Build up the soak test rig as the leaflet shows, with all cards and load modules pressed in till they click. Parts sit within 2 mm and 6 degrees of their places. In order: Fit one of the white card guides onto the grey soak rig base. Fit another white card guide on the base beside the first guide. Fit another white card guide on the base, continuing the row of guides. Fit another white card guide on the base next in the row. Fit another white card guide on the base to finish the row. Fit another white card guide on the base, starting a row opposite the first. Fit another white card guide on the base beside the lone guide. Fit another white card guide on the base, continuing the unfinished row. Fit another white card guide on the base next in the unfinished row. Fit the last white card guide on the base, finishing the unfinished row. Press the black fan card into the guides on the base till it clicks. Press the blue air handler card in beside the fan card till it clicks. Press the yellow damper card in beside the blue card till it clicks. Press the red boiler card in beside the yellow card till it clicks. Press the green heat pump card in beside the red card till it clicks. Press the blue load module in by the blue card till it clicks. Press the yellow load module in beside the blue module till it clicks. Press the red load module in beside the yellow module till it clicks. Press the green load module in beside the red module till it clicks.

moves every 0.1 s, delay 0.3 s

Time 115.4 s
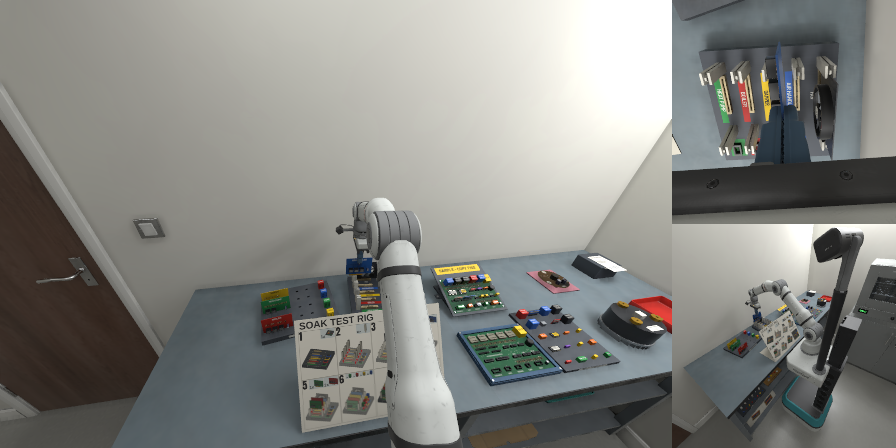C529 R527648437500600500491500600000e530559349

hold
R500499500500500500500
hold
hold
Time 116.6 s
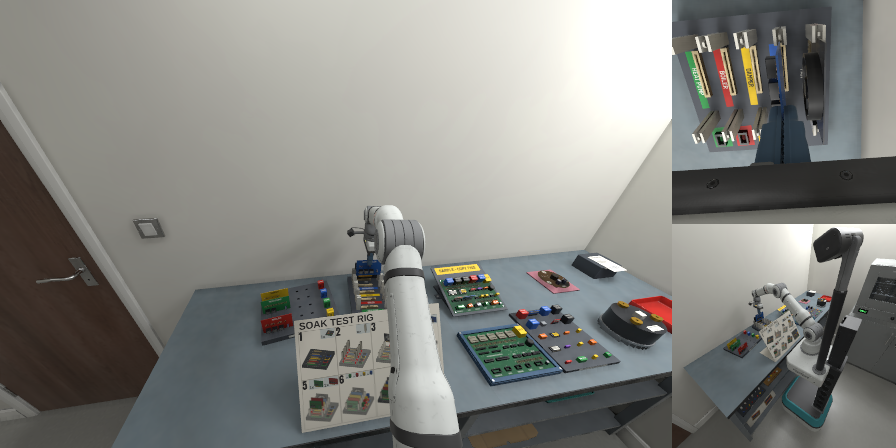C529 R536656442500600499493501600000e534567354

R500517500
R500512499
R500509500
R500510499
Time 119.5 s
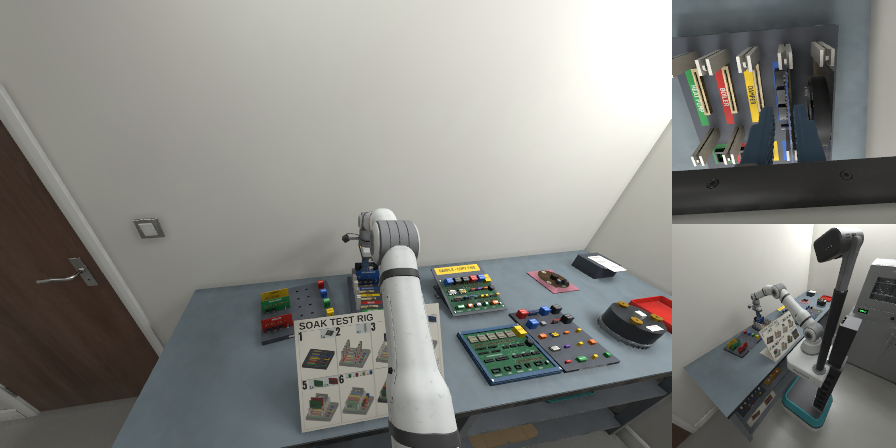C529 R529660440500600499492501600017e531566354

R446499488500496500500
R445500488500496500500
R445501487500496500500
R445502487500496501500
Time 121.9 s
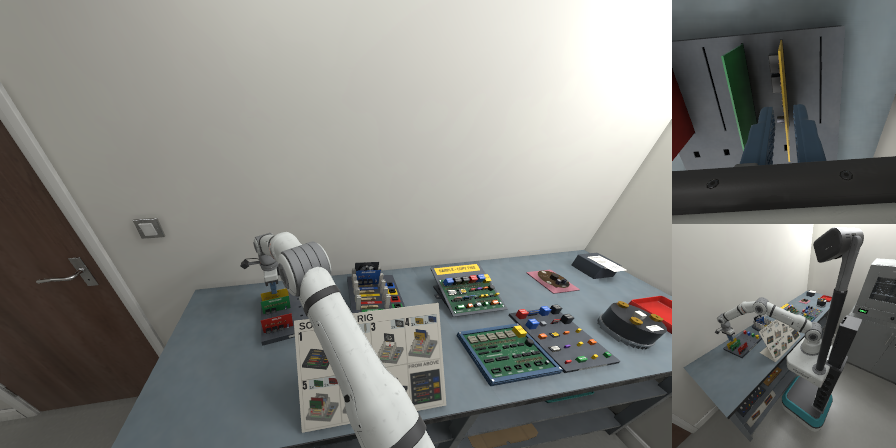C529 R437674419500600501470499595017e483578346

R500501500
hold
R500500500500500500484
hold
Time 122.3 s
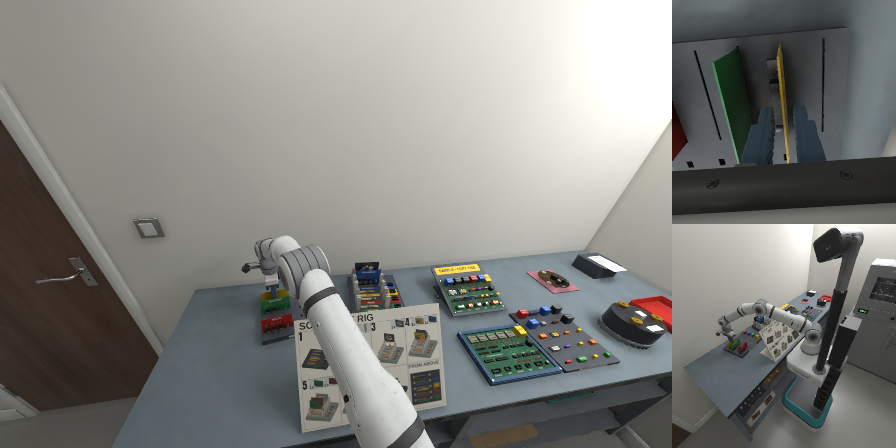C529 R437677419500600501470499595017e483580346

hold
hold
hold
hold
R501498499
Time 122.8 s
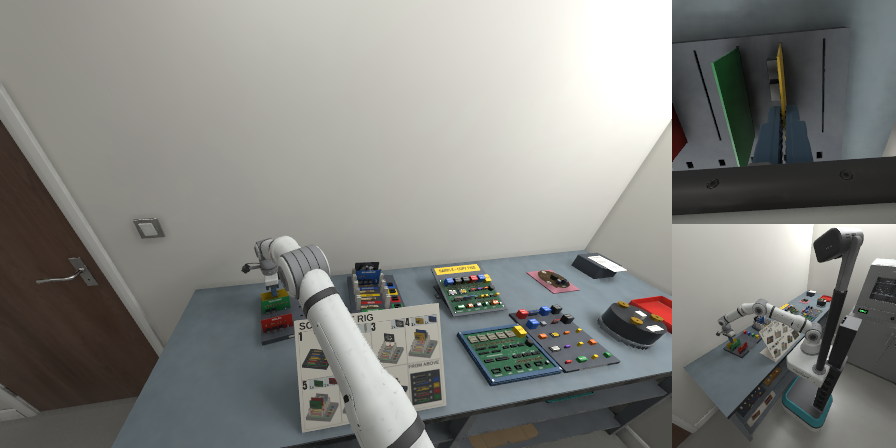C529 R437677419500600502470499595001e483580346

R501490499
R502478499
R507465500
R515460501
R528461504500502500500
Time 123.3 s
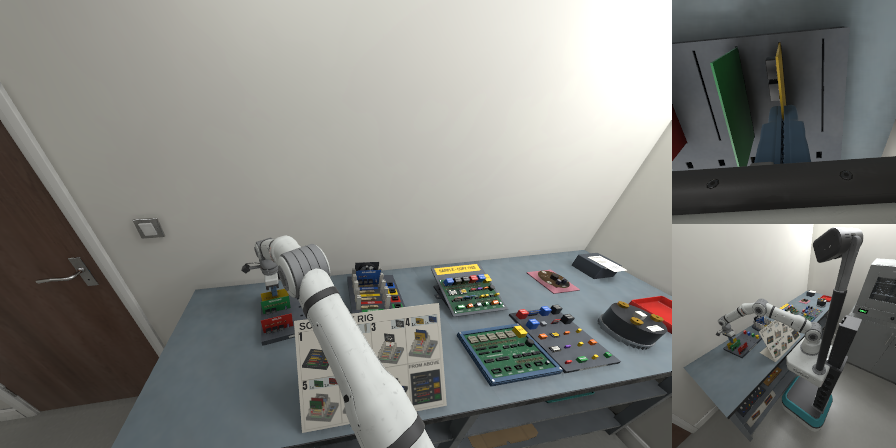C529 R437675418500600501470499595000e483578345

R541465505500503500500
R551472506499503500500
R554477506499503500500
R555483507500504500500
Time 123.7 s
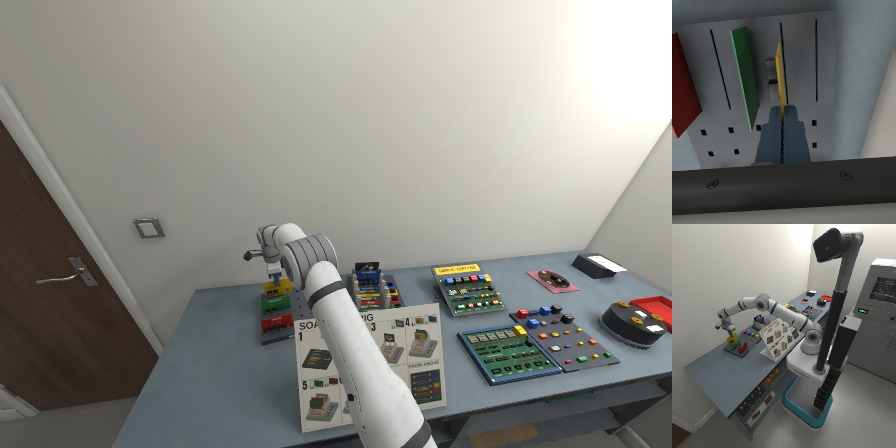C529 R443661419500600502471498596000e488570344

R556486507500504499500
R558489506500504499500
R558491507500504500500
R558494507500504500500
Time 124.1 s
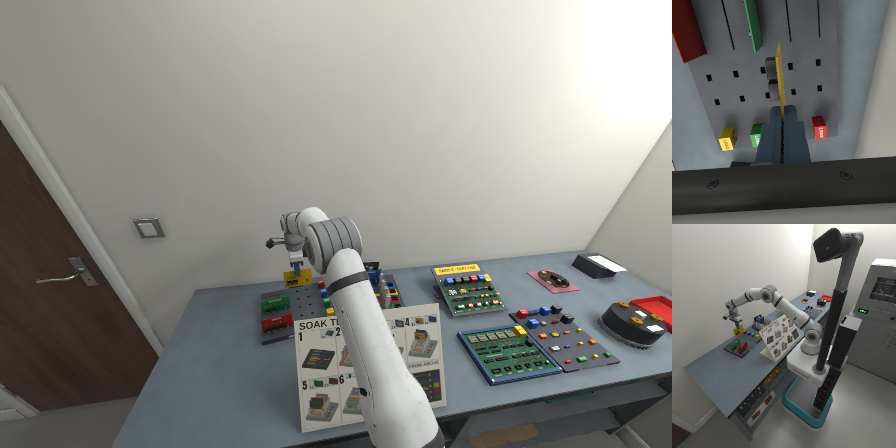C529 R465651422500600501476499597000e500559342

R558496507500504500500
R557498507499504499500
R558498507499505499500
R558499507500505500500
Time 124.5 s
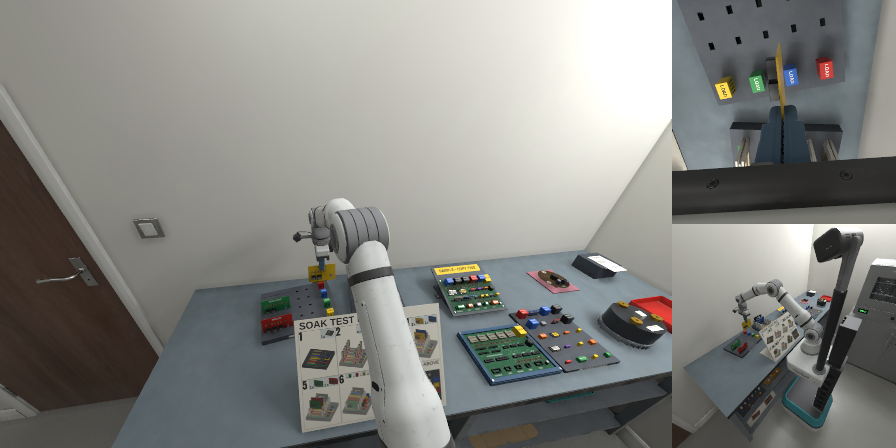C529 R489647425500600501482499598000e512553342

R558500507500504500500
R556503506500503500500
R552508506500503499500
R539511505
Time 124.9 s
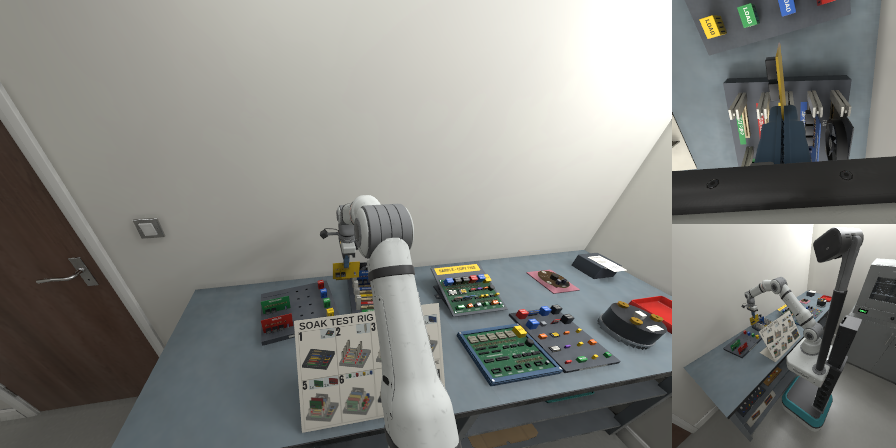C529 R513647428500600500488500599000e524552343

R524512503500501500500
R510508501500501500500
hold
hold
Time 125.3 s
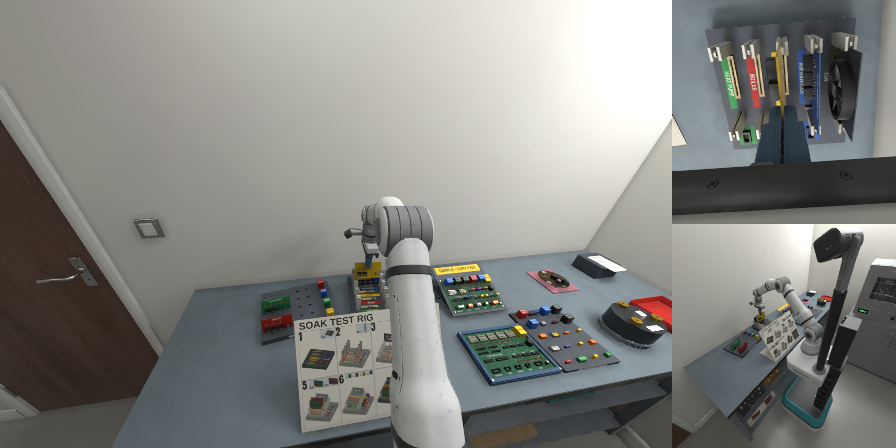C529 R535650431500600500492500600000e534555346

hold
hold
hold
R499503499
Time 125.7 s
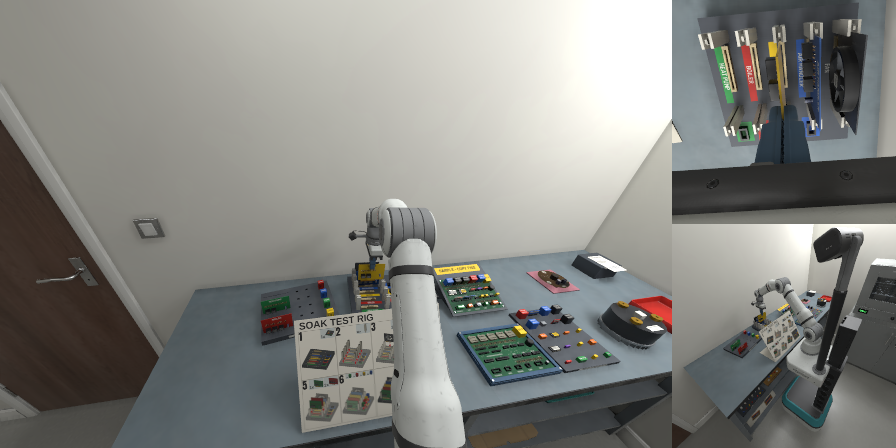C529 R537652431500600500493500600000e535555346

R499507499
R499510500499500500500
R499511500
R500516500
R500522499
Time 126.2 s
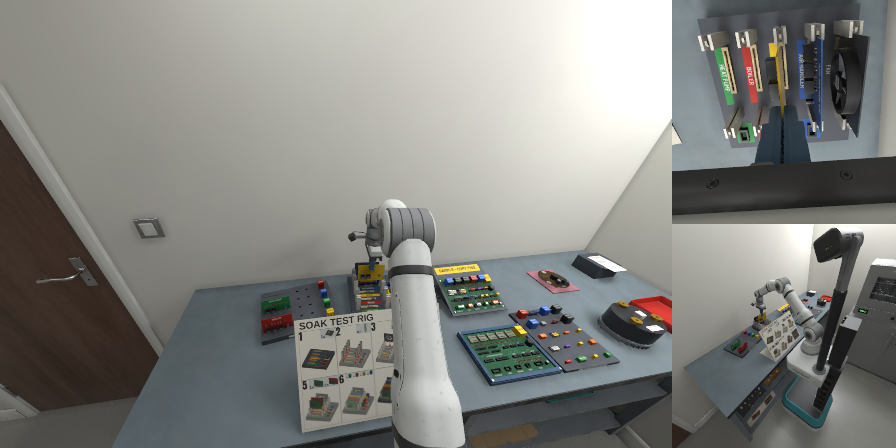C529 R537653431500600500493500600000e535556346

R500524500
R500523500
R500518500
R500512499
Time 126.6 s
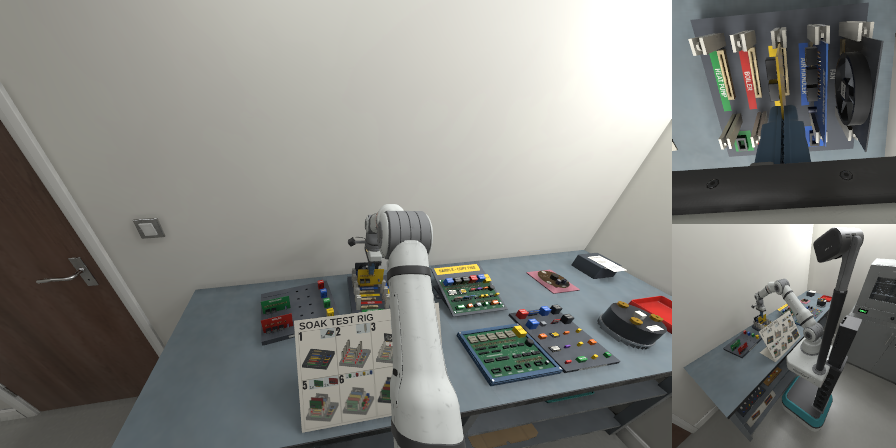C529 R536660431500600499493501600000e534559349

R500508499
R500508499
R500510499
R500512500
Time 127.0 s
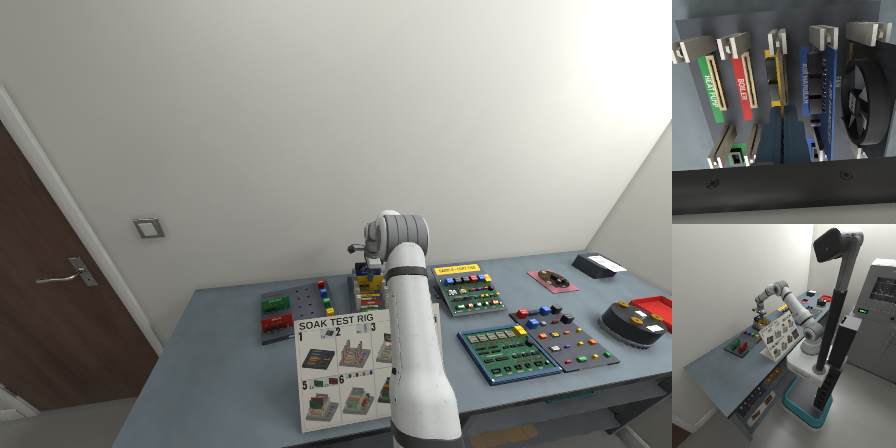C529 R536668431500600500493500600000e534562351

R500513499
R500514499
hold
hold
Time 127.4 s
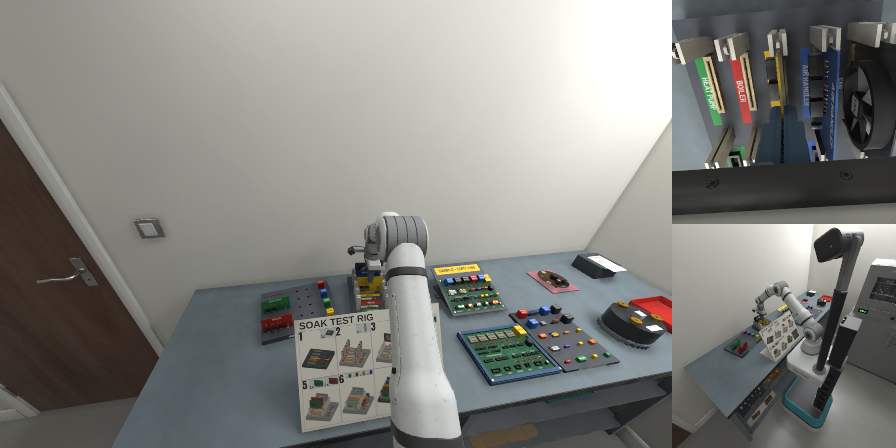C529 R536669432500600500493500600000e535563352

R500506499
R500499499
R500498499
hold
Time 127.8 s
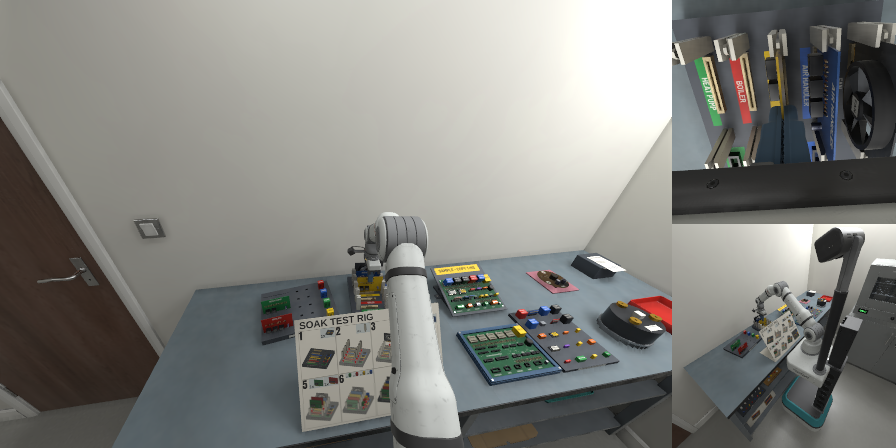C529 R536669432500600500493500600000e535563353

hold
R500498499500500500516
hold
hold
